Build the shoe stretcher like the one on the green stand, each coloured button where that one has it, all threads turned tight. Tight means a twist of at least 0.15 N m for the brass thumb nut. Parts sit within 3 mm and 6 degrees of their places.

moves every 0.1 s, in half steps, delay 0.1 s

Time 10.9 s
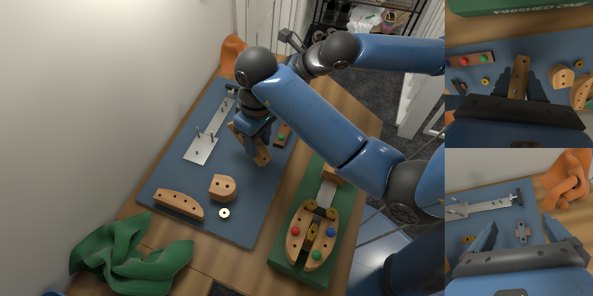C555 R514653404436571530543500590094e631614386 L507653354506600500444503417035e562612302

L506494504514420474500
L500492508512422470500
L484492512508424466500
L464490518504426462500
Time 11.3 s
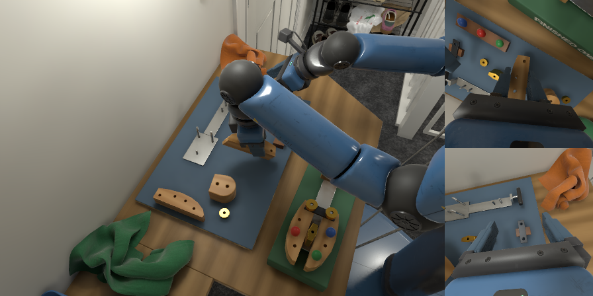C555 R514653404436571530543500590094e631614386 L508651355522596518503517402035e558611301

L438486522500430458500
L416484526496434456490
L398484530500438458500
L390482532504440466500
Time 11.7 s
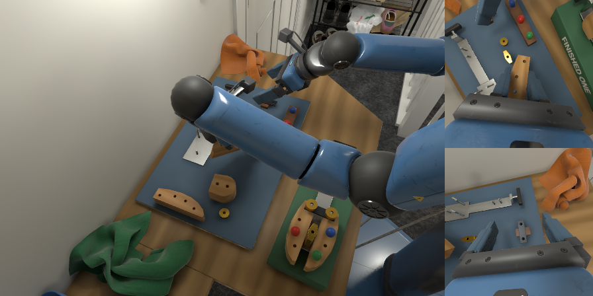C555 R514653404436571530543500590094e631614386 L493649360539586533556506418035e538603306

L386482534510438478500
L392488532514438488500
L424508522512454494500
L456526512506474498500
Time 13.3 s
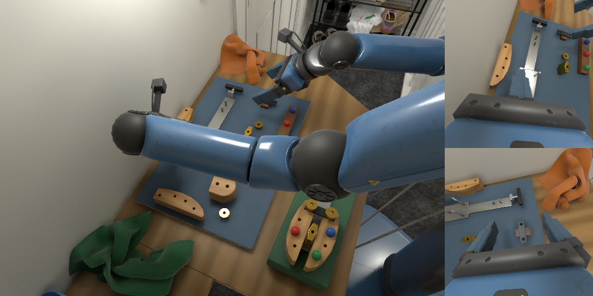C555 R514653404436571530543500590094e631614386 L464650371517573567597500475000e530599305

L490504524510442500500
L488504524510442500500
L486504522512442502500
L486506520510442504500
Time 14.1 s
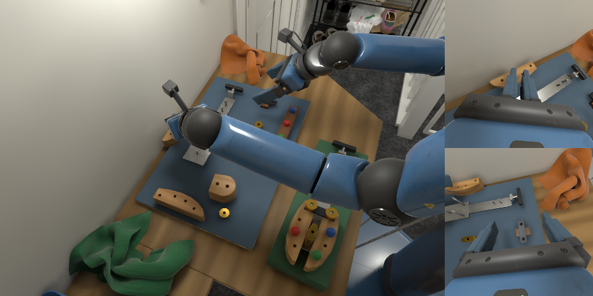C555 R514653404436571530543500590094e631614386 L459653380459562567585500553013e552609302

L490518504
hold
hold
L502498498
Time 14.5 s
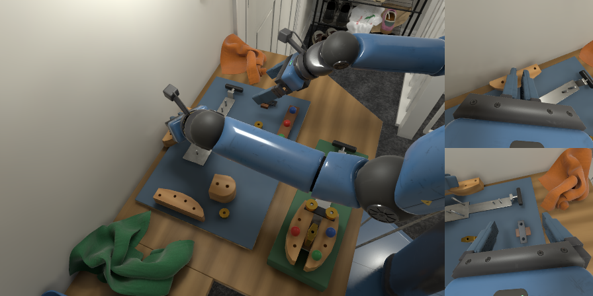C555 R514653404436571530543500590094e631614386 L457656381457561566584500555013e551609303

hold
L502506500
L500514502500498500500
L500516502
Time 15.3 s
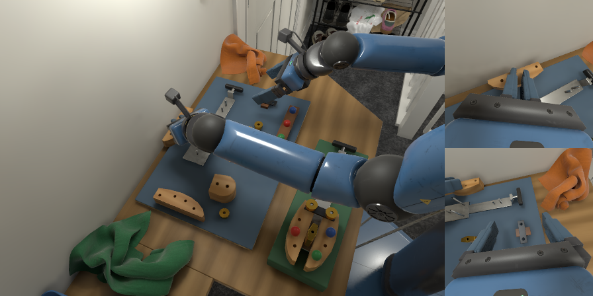C555 R514653404436571530543500590094e631614386 L457659381456561566583500555013e551609303

hold
L506502504
L514502510
L516502512
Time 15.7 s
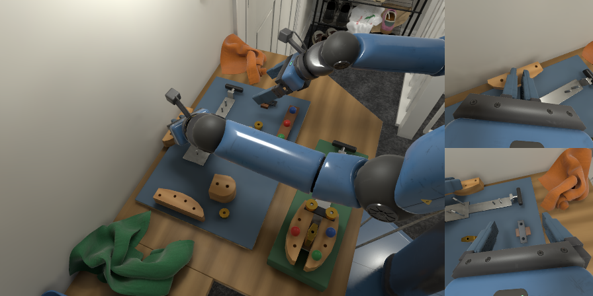C555 R514653404436571530543500590094e631614386 L458659382456561566583500555013e552609303

L516502512
L516502510
L514502510
L510502506
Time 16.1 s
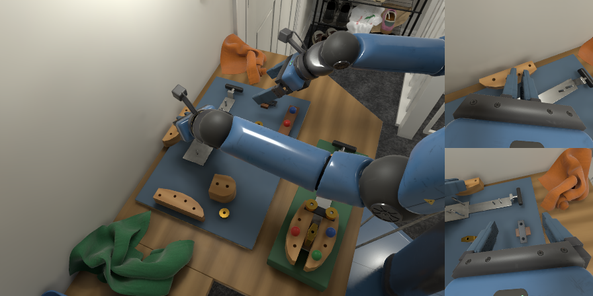C555 R514653404436571530543500590094e631614386 L461659384456561566583500555013e554610303

L504502502
hold
hold
R520502488500498500460 L500480498
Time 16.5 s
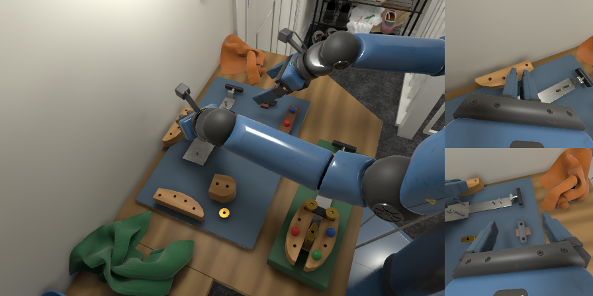C555 R514653404436571530543500590094e631614386 L462659385456561566583500555013e554610303

R540504476500498502460 L498462490498500498500
R558506464500496502460 L490460462496500498500
R568508458502494502500 L484470432494500496500
R562506462502496502460 L480476414494500496500
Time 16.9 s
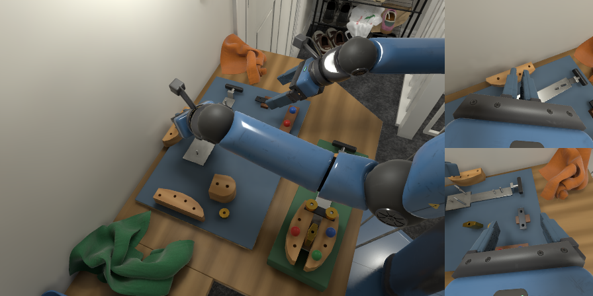C555 R525654397434570529540500592071e643612389 L460652377457564564583500555013e555611300

R546504470500498502463 L478482408494500494500
R524504484500498500500 L476486410492500494500
L474486418492500496500
L480488434494500496500
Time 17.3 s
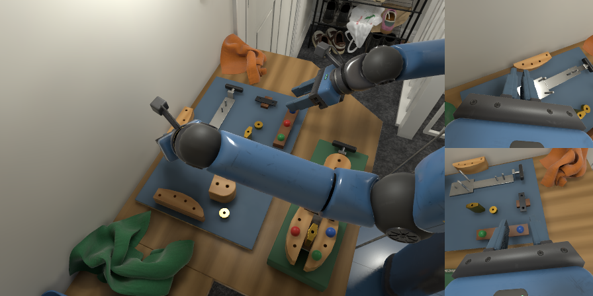C555 R532655393434569528539500592034e649610392 L455648357460569561583500555013e554611296

L486490450494500496500
L494494472
hold
hold
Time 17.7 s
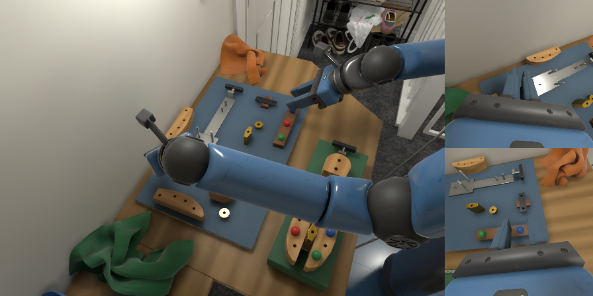C555 R532655393434569528539500592034e649610392 L453646350461571559583500555013e553611294

hold
R500514498498500500500
R500528498
R500530498
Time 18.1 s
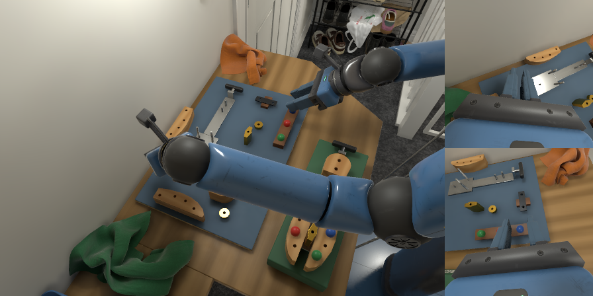C555 R532658392434570528539500592034e649610392 L453646350461571559583500555013e553611294

R500526500
R500516500
hold
hold
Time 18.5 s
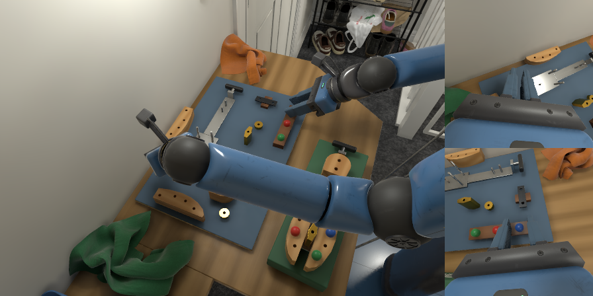C555 R532662392434570528539500592034e648610391 L453646350461571559583500555013e553611294

R502500500500500500478
hold
hold
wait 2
R500500500
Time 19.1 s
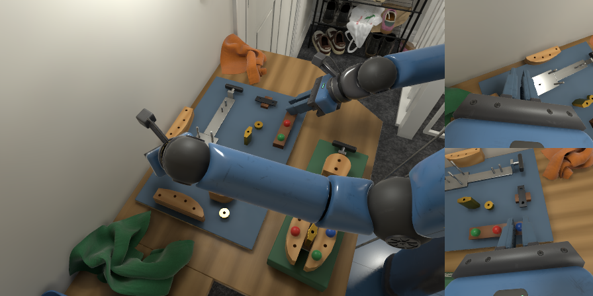C555 R532662392434570528539500592017e649610392 L453646350461571559583500555013e553611294

hold
R500500500500500500495
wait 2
R498472500
R492448500
R462452496
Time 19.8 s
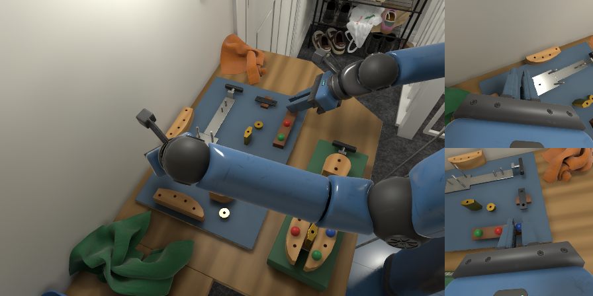C555 R531656392434570528539500592017e648610391 L453646350461571559583500555013e553611294

R426466492
R400480490
R390490490
R388494490
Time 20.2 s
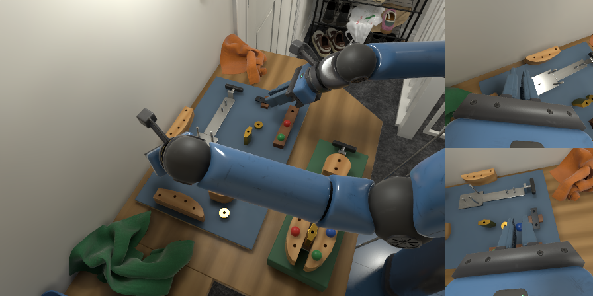C555 R511651391434570528539500592017e629614387 L453646350461571559583500555013e553611294

R390494490
R392494488
R392494488500498500490
R390494488
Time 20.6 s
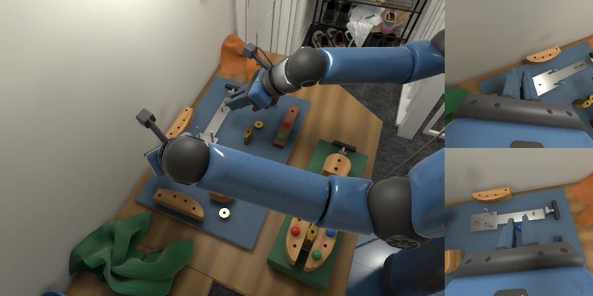C555 R486650388434570528539500592017e604613384 L453646350461571559583500555013e553611294

R390494488
R392494488
R400498490
R432516494
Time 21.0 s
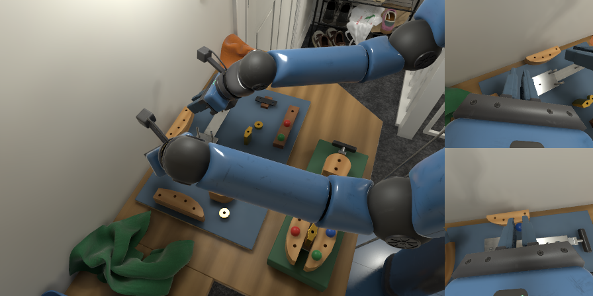C555 R462649386434570528538500592016e581605381 L453647350461571559583500555013e553611294

R468532496
R492524498
R500506498 L502498500
R502500500
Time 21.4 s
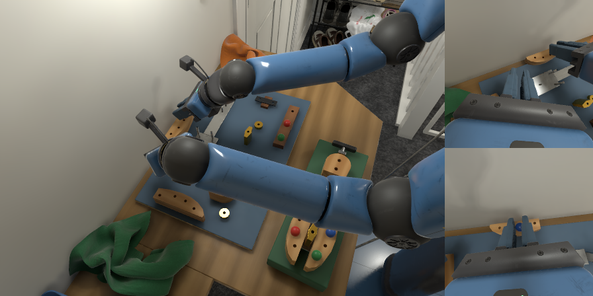C555 R458654386434570527538500592016e575602380 L453647350461571559583500555013e553611294

hold
R500502500
R500508500
R500512502
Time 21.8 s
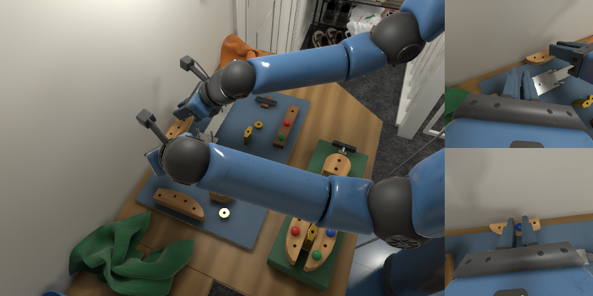C555 R458655386434570527538500592016e575602380 L453647350461571559583500555013e553611294

R502514502
R502512500
R500506500
R500502500
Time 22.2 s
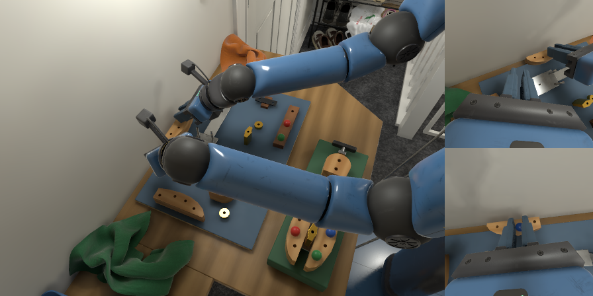C555 R458657386434570527538500592016e575601380 L453646350461571559583500555013e553611294

hold
hold
R500506500
R502510500
R512506506
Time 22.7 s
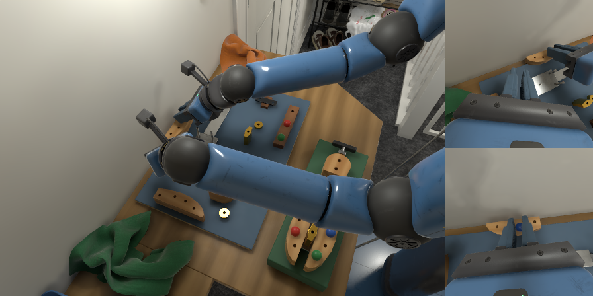C555 R458658386434570527538500592016e575601380 L453647350461571559583500555013e553611294

R522500514
R528500518
R528500518
R528500518
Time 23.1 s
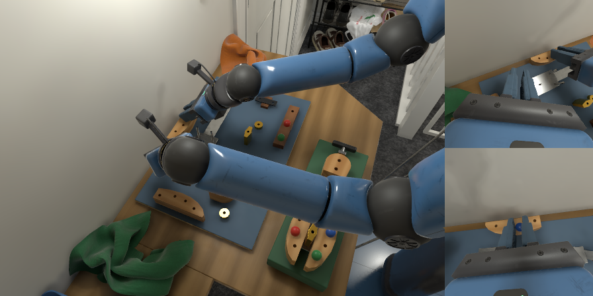C555 R463659389434570527538500592016e581605382 L453647350461571559583500555013e553611294

R528500516
R526500516
R526500518
R526500518
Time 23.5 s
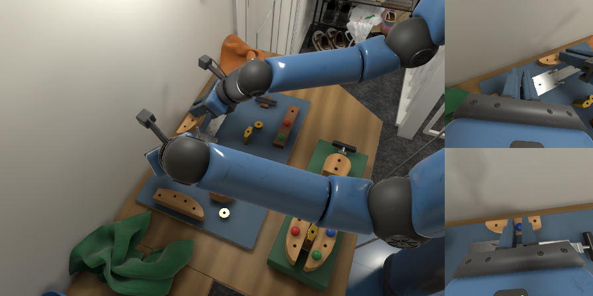C555 R469659393434570527538500592016e588608383 L453647350461571559583500555013e553611294

R526500514
R516500508500502500500
R506500504
hold
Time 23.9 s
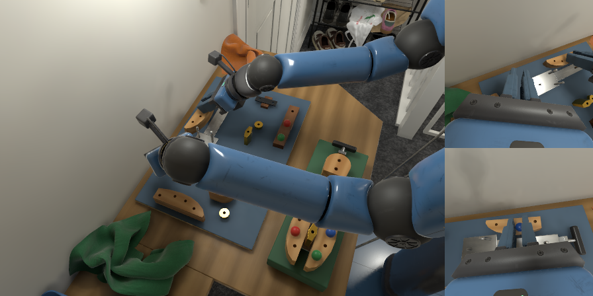C555 R473659395434570528539500592016e591609384 L453646350461571559583500555013e553611294

hold
hold
R500502500500500500510
R500502500500500500507
hold
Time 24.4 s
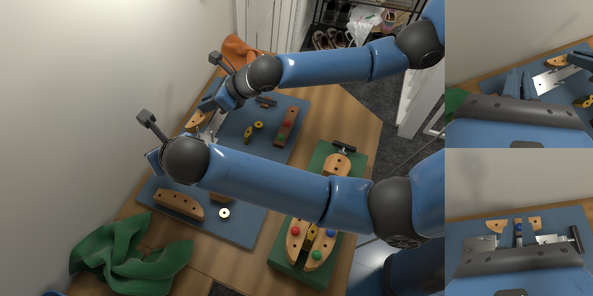C555 R473659395434570528539500592016e591609384 L453646350461571559583500555013e553611294

hold
hold
hold
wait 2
R500472500
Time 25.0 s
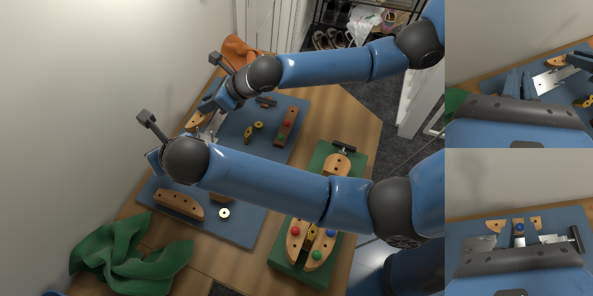C555 R473659395434570528539500592023e591609384 L453647350461571559583500555013e553611294

R504448500500508498528
R518450498496534492500
R532466494492560488500
R542478490488576486500
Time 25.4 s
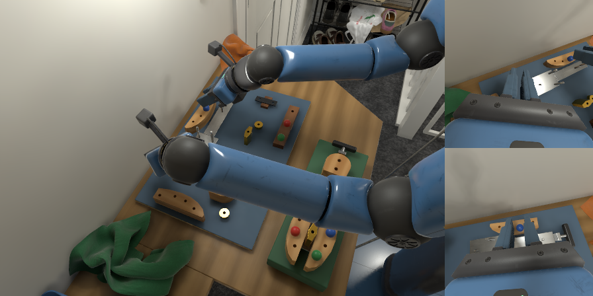C555 R476650395442573537554501584028e588608382 L453647350461571559583500555013e553611294

R548484488484584484500
R552486484480588486500
R552488482480590490500
R546488484480590494500
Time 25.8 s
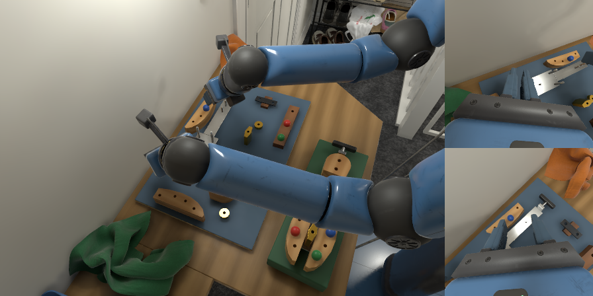C555 R486647392479583551593501536051e575601377 L453647350461571559583500555013e553611294

R538490486480590498500
R524496490478590500500
R510500492476588504500
R502502490472584512500
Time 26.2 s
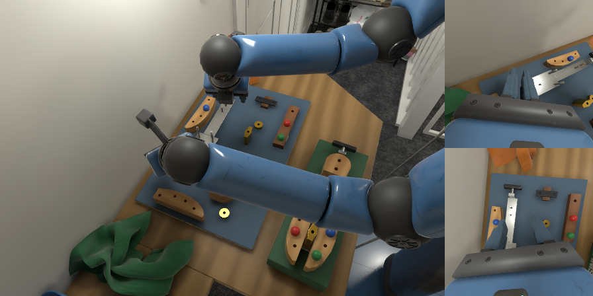C555 R493645389512591539595501469051e564593378 L453646350461571559583500555013e553611294

R498504490468580520500
R494504492470580528500
R492504494474580532500
R492502496480580534500
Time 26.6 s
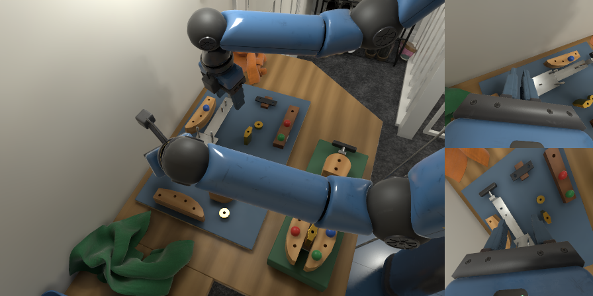C555 R492646387511599509559501419051e566596385 L453647350461571559583500555013e553611294

R490500498486582532500
R490500500494586524500
R492500502500588514500
R496502502500588498500
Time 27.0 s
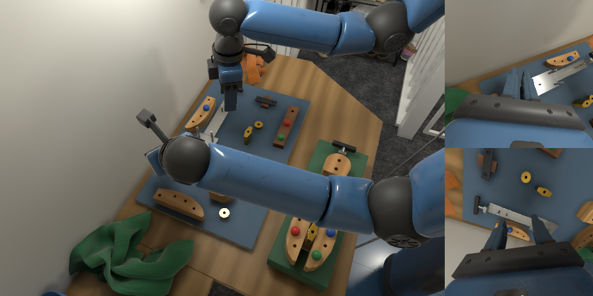C555 R490646387492600500498500400051e574601386 L453646350461571559583500555013e553611294

R498502502494588486500
R500500500488586478500
R502500498480582472500
R502500494472580472500
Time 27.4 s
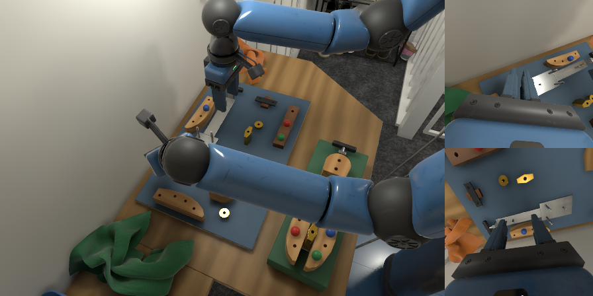C555 R490647387504600496437500422051e565595388 L453647350461571559583500555013e553611294

R500498492468580476500
R498498490468582484500
R492498492470584490500
R482504500472582496500
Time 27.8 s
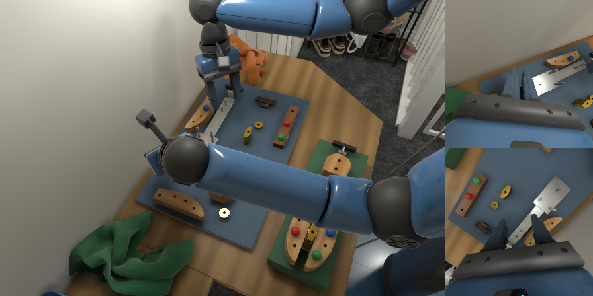C555 R489647385509594467403500474051e564593394 L453647350461571559583500555013e553611294

R470514508474578500500
R454524516470566504500
R442532524468552508500
R440532526470542510500
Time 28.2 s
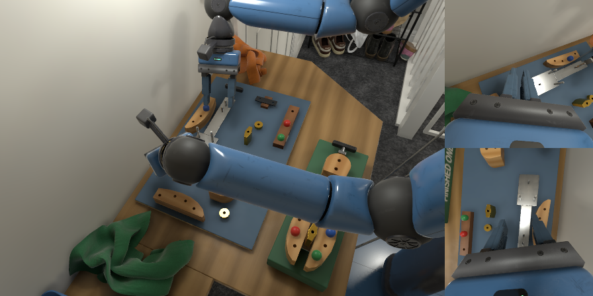C555 R481651387485584448404500528051e567595400 L453646350461571559583500555013e553611294

R450528524476532512500
R472516514488518508500
R492504504496506504500
hold
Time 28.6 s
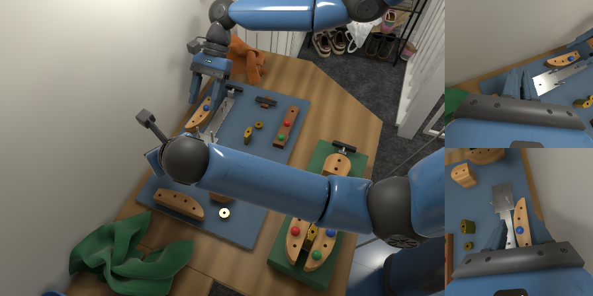C555 R472656392469575441412501547051e565592403 L453647350461571559583500555013e553611294

hold
hold
hold
R498518500
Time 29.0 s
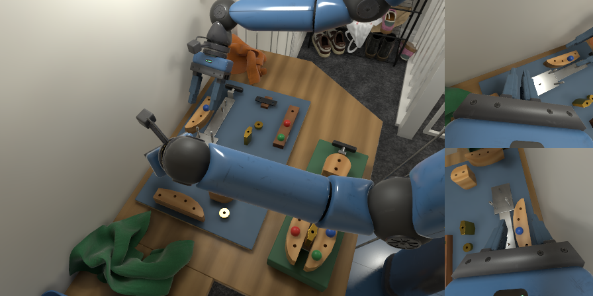C555 R472655391469574441412500547051e565592403 L453646350461571559583500555013e553611294

R498534500
R500536500
R502530500
R500516500
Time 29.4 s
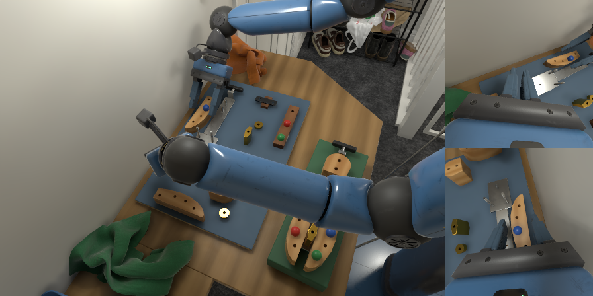C555 R472662391469574441412500547051e561589404 L453647350461571559583500555013e553611294

R500506500
hold
R500498500500500500478
hold
hold
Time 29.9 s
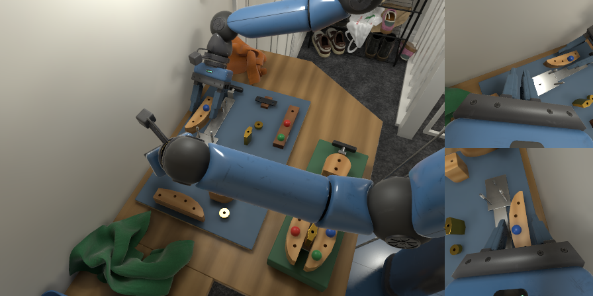C555 R472663391469574441412500547051e561588405 L453647350461571559583500555013e553611294

hold
hold
hold
R502500500
R502500500502500500494
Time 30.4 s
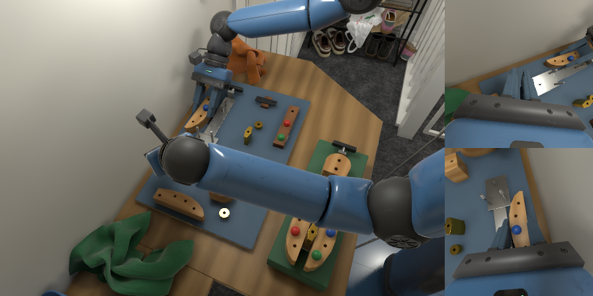C555 R472663391469574441412500547035e561589405 L453647350461571559583500555013e553611294

hold
hold
R500476500 L488498474
R500448500 L476498446
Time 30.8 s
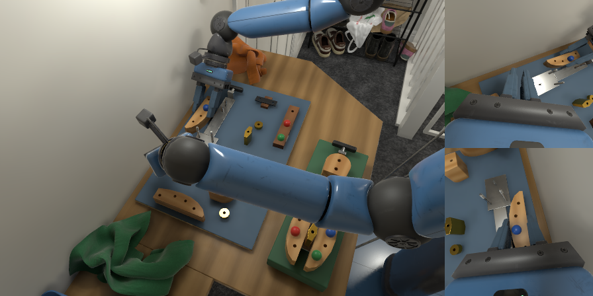C555 R472663392469575441412500547035e562590404 L453647350461571559583500555013e552610294

R500430496 L474498436
R502424488 L476498440
R504432466498498500500 L484498464
R508450442498496500490
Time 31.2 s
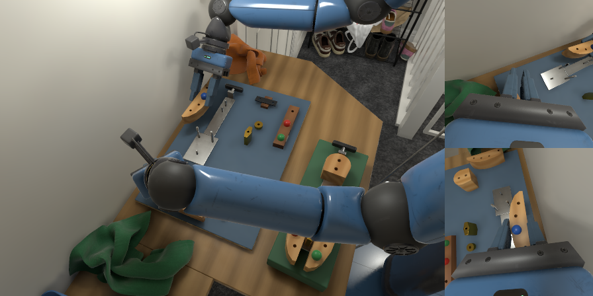C555 R472648390469575442412499547035e567595401 L447646337461571559583500555013e549610291

R510476418500494500500
R512496400500494500500
R512506394500494500500
R510510402500494500500
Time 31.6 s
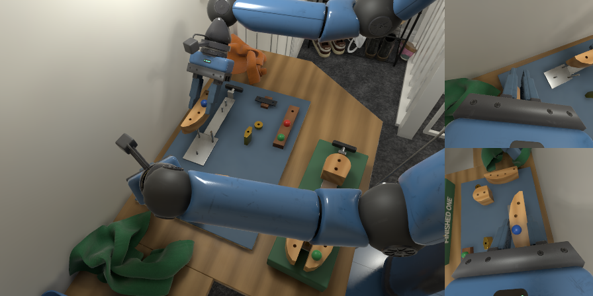C555 R474644371471575440410500543034e570598392 L447646337461571559583500555013e549610291

R508524434
R504536470498498500500
R502526492
hold
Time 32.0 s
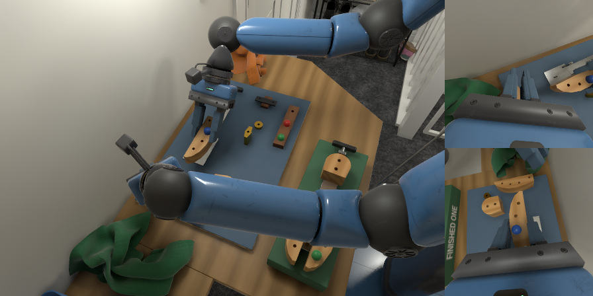C555 R475650358473575439409500540034e571599389 L447646336461571559583500555013e549610291

hold
hold
hold
hold
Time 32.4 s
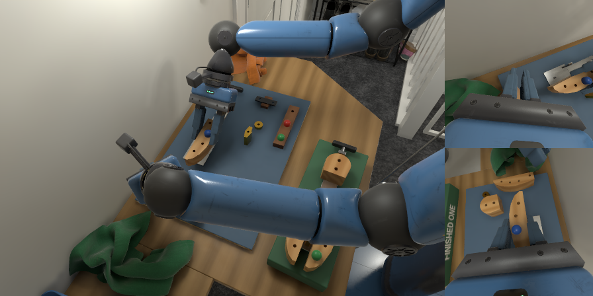C555 R476650358473575439409500541034e571599389 L447646337461571559583500555013e549610291

R500498500 L500498498
R500498500
hold
hold
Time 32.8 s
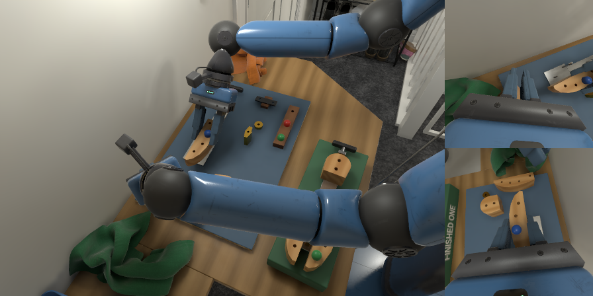C555 R475650358473575439409500541034e571599389 L447646336461571559583500555013e549610291

R500508500
R500516500502500500500
R500512500
L502500500
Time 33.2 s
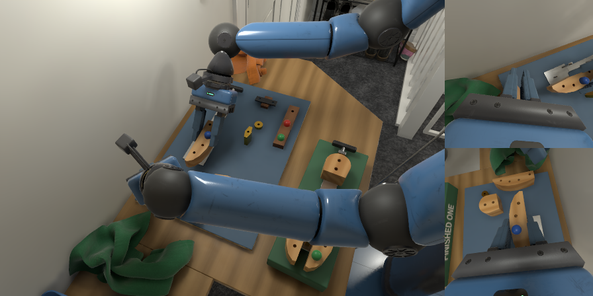C555 R475652358473575440409500541034e571599389 L447646336461571559583500555013e549610291

hold
hold
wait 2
R500504502
R500512502
